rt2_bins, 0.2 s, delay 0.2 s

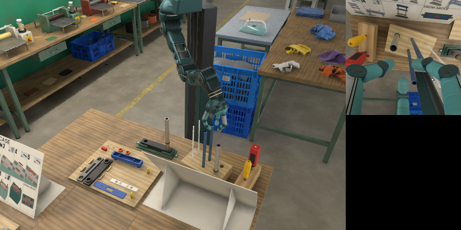R 130 622 356, 0 -1 -100, 25 -97 1, 33, tips 0 -25 153, 22 12 153, -21 12 152. Base. Camera 703 1496 1166, -31 -75 -59, -92 40 -2

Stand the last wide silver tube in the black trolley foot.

0 125 133 128 128 128 128 198 128 128 128 128 128 128 128 128 128 128 128 128
